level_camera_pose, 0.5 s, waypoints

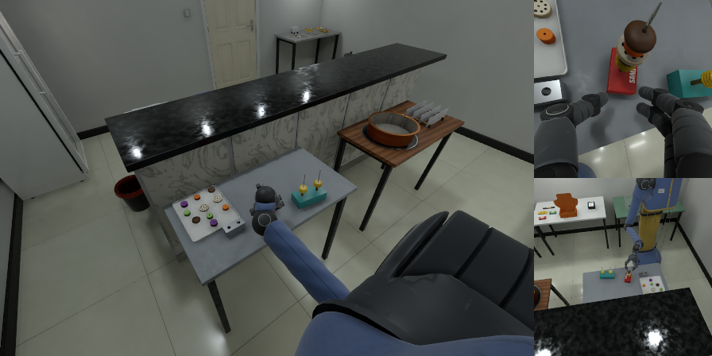R -1 852 730, 2 85 52, 93 -21 31, 48, tips 0 -36 177, 15 35 178, -15 34 178. Base. Head -38 42. Camera 955, 0 67 74, 100 0 0
R500713432502585552593479531048t500500500i500500500m500500500 B500500500 E500500

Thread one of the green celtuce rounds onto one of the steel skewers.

R450719435487577562587479544048m500499500
